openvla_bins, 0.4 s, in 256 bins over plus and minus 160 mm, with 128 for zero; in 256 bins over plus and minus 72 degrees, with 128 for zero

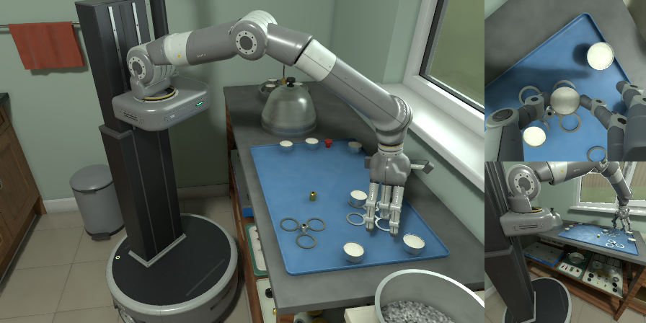R 413 128 1004, 17 88 45, -51 47 -72, 46, tips 0 -36 176, 30 94 176, 0 33 178, -30 94 176. Base. Camera 1508, -2 -84 -54

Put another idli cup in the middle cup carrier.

129 145 139 128 128 128 53 128 128 128 128 128 128 128 128 128 128 128 128 128 128 128
